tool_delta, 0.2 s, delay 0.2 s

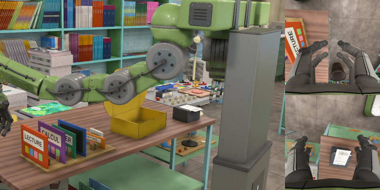R 449 514 2029, 0 100 0, -54 0 -84, 126, tips 18 -74 147, 18 74 147, -18 74 147, -18 -74 147. L -502 489 1266, 0 100 0, -68 0 -73, 25, tips 18 21 147, 18 -20 147, -18 -20 147, -18 20 147. Base. Camera 675, 1 25 97, 100 -4 0

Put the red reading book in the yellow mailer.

R500501499500500500500 L500501500500500500499i500500500m500500500r500501500 B498411496
